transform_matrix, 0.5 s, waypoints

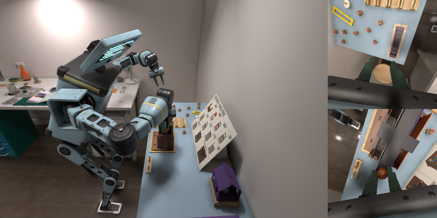R 490 -182 168, 0 0 -100, 79 61 0, 23. L 446 320 219, 31 0 -95, -95 5 -31, 38. Base. Camera 499 -947 778, -2 85 -53, 100 2 0
right matrix: -0.613 0.790 0.002 0.490 0.790 0.613 0.003 -0.182 0.001 0.003 -1.000 0.168; gripper: 0.023
left matrix: -0.044 -0.950 0.308 0.446 -0.999 0.047 0.000 0.320 -0.014 -0.307 -0.951 0.219; gripper: 0.038
base: 0.000 0.000 0.000

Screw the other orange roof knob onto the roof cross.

right matrix: 0.416 0.909 0.003 0.489 0.909 -0.416 0.001 -0.184 0.002 0.002 -1.000 0.167; gripper: 0.020
left matrix: -0.044 -0.950 0.308 0.446 -0.999 0.047 0.000 0.319 -0.015 -0.308 -0.951 0.219
